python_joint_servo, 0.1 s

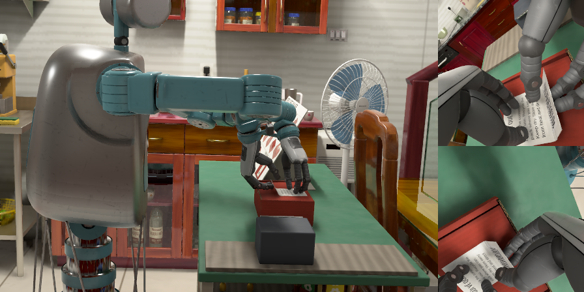R joints 101 23 -104 111 70 -68 -91, 496 -39 105, 80 16 -58, -60 5 -80, 14, tips 15 33 124, 21 62 125, 4 62 125. L joints 75 10 -67 71 76 -64 -26, 556 -42 86, 2 1 -100, -23 97 0, 28, tips 14 -26 124, 21 -69 125, 4 -69 125. Torso joints 266. Base. Camera -10 -1625 510, 21 96 -19, 98 -21 4
right.servo_j([1.767, 0.396, -1.814, 1.937, 1.222, -1.186, -1.584])
right.gripper.move(0.014)
right.move_thumb(0.015, 0.033, 0.124)
right.move_index(0.021, 0.062, 0.125)
right.move_middle(0.004, 0.062, 0.125)
left.servo_j([1.315, 0.182, -1.163, 1.234, 1.323, -1.123, -0.451])
left.gripper.move(0.028)
left.move_thumb(0.014, -0.026, 0.124)
left.move_index(0.021, -0.069, 0.125)
left.move_middle(0.004, -0.069, 0.125)
torso.move(0.266)
base.move(0.000, 0.000, 0.000)

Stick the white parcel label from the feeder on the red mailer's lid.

right.servo_j([1.768, 0.396, -1.813, 1.947, 1.220, -1.190, -1.574])
right.move_index(0.021, 0.061, 0.125)
left.servo_j([1.304, 0.181, -1.166, 1.223, 1.323, -1.113, -0.465])
left.move_thumb(0.014, -0.027, 0.124)
left.move_index(0.022, -0.070, 0.126)
left.move_middle(0.004, -0.070, 0.125)
